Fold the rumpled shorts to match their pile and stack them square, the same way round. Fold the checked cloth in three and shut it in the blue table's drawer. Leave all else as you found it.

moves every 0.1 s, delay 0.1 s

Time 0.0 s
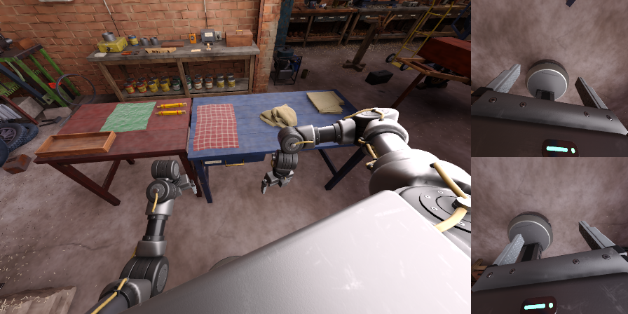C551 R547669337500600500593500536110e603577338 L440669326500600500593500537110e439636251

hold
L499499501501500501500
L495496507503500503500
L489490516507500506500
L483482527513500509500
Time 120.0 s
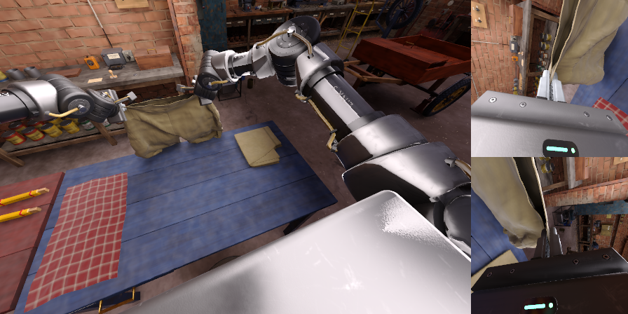C552 R462599416471557577480418553004e536531347 L384600388471557577519582446003e381533282

R515521464494500497500 L512520463494500498500e489498491
R514520465494500497500 L512520465494500498500
R510513478 L508512477496499498500
L503504490498499499500
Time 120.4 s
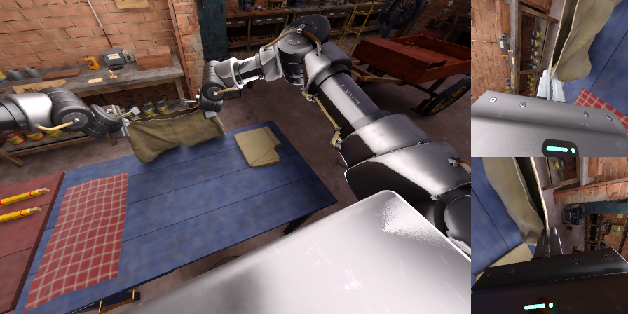C551 R466607404472562573478422558004e540532348 L389607376473563573522578441003e377532279

R503501499
hold
R502500499 L500500499
R505506490498501499500 L503506489498500500500
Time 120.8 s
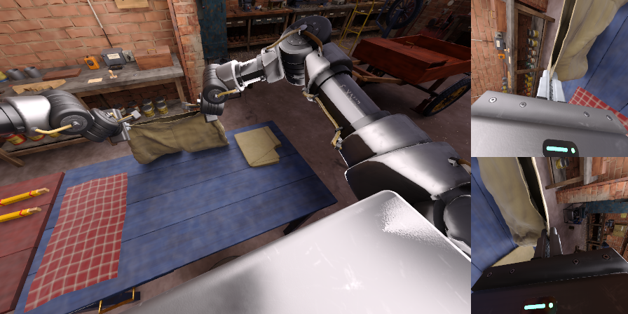C552 R467607404473563573477422559004e540532348 L389608375473563573522577440003e376532278

R510515477496501498500 L508516476496500499500
R514522468494500498500e504504502 L511523467494500498500
R514525467494500498500e503503501 L512524466494499498500
R514526468494500498500 L512525467494499498500
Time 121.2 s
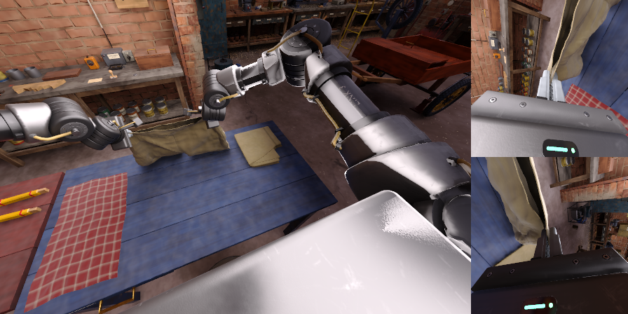C551 R470614394474567569476426563004e541533349 L392614366475568569523573436003e374534277

R514527469494500497500 L511527467494500498500e497506499
R514527469494501497500 L511528467493500498500
R513528469494501497500 L511527468493500498500
R513528469494500498500 L511527468494499498500
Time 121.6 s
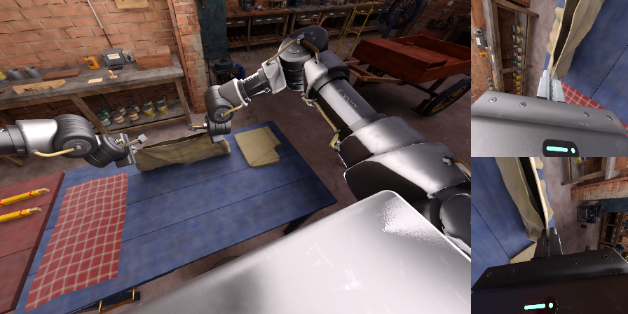C552 R475625382476574564474432569004e540538349 L397626353477574563525567430003e373538276

R514528469494500498500 L511528467494499498500
R514529469494500497500e496513500 L511528467494500498500
R514528469494501497500 L511528468493500498500e495522496
R513528468494501497500 L510528468494500498500
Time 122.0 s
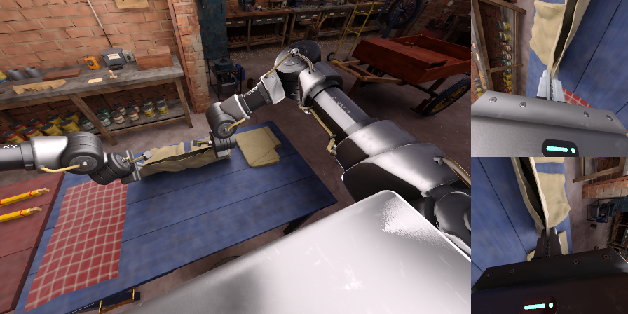C552 R480638368479580556472440575004e539544350 L402638339479580556527560425003e371545275

R513528469494500497500 L510528467494499498500
R514528469494500497500 L511528467494499498500
R515528469494500498500 L512527467493500498500
R514528469494500498500 L512526468493500498500
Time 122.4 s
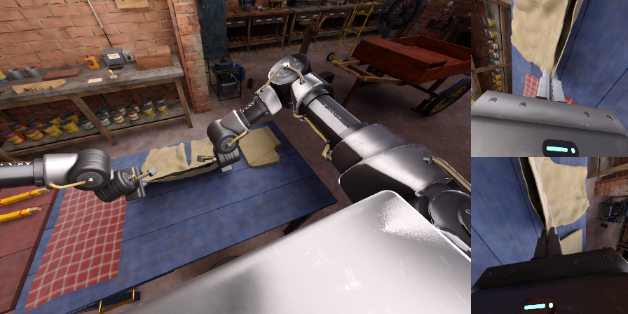C551 R485650355481585550470447579004e537552350 L407650326482585549529553420003e370553275

R514528468494500497500e493519497 L511528467493500498500e503518501
R513527468494501497500e492519497 L511528467494500498500e503519501
R513528468494501497500e494521496 L511528467494500498500e499528496
R514528469494500497500e496523496 L511527468494500498500e498530492
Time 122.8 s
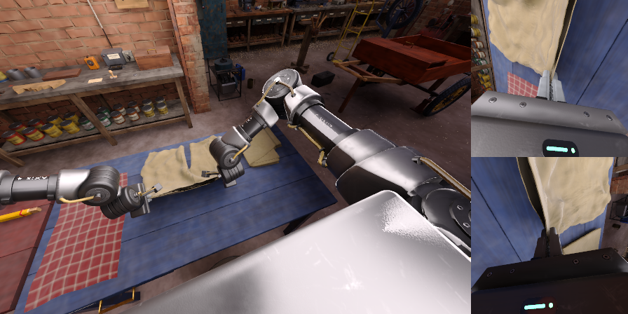C551 R489660344484589543469454583004e535561348 L411660315484589543530546416003e371562274

R514528468494500497500e500527496 L511527467493500498500e500527494
R514527468494500497500e507534495 L511526467494500498500e503523497
R515525468494500498500 L512525467494499498500e504521498
R515524467494500498500 L512523466494499498500e505520498
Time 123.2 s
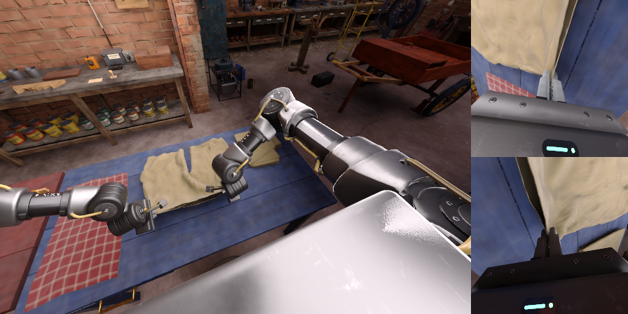C551 R494673329487593535467463587004e536574346 L416672300487593534532537413003e371573272

R515522466495501498500 L512522465495500498500e502523493
R514520465496501498500 L512520464496500499500e500530487
R515519464497500498500 L512519463497500499500
R515517466 L511517465
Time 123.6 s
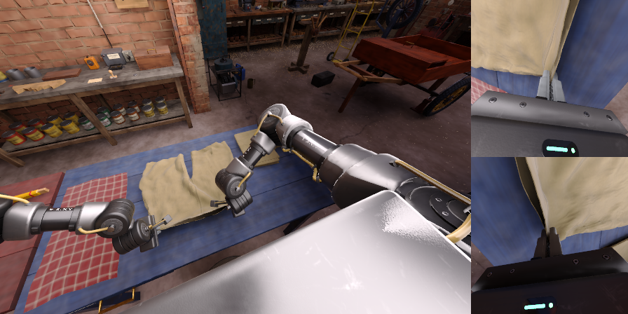C551 R500681316489595530467468589004e533584342 L422681286489595529533531411003e372584268

R514515468499500499500 L511515468498500500500
R512512474499500499500 L509511473
R510509480 L507508478
R507505488499500499500 L504505487499500500500
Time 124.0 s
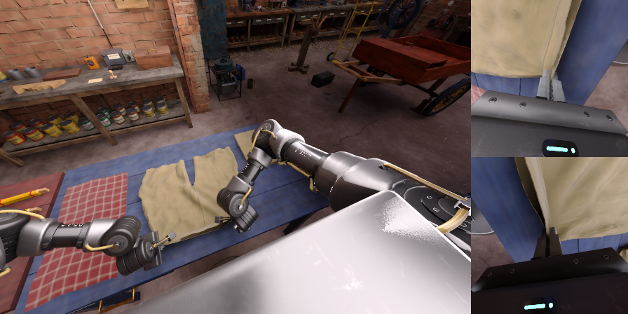C551 R503686306489595529467469589004e529592337 L425686277489595528533530411003e374591265

L501502494
hold
hold
R504497493500500499532 L502497493500500500533
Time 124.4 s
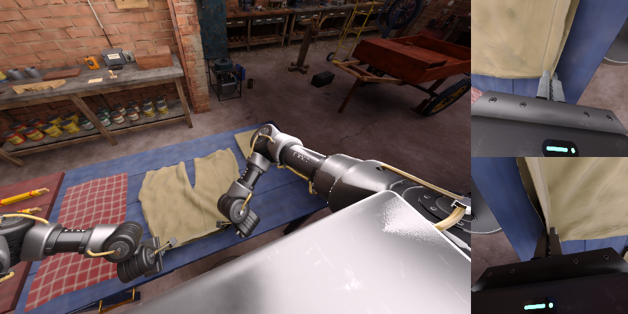C552 R504687304489595529466470589004e529593337 L426687274490596528533530410003e374592265

R506494487500500500538e486501494 L504494487500500500539
R508493484e478497492 L505493484
R506493485500500500534e472493491 L505493486500500500527
R504492490e473490492 L504493490
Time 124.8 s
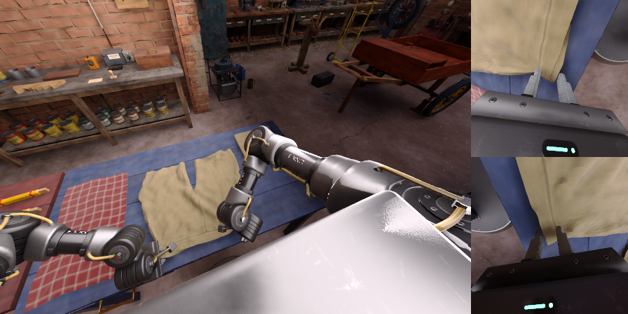C551 R507684298489595528466470589046e521592334 L428684269490596528533530410045e376593267

R502491496500501499507e479488495 L503492495
R501490499e482486498 L502490498499500500503
R501489499500500499503e484486499 L501488499499500500505
R501487499e486485498 L500487500e518485526
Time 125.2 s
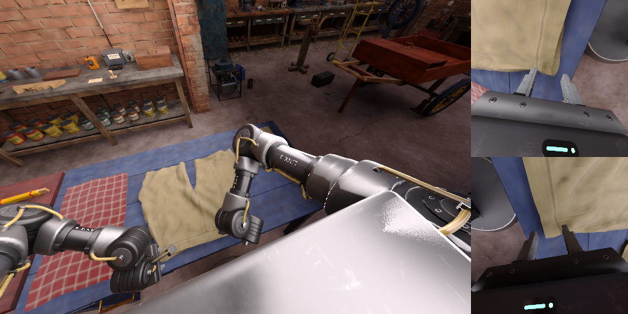C551 R507680297490595528466470589050e513586332 L428679267490596527533529410050e381592272

R501485500500500500500e484482497 L501485501e525479531
R501484500e484481497 L501484501e529476533
R501482501500500500504e486481497 L502483501500500500505e532474532
R501481500e483478496 L503481502e537473533
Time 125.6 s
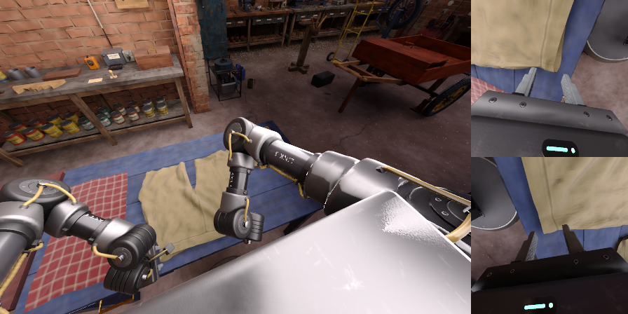C551 R508672297490595528467470589054e507579331 L429672268490596528533529410055e391582285

R501481500e480474494 L503481502e537473529
R501488500e486482495 L501488501e525482517
Re495493498 Le510494506
R500500500 L500500500
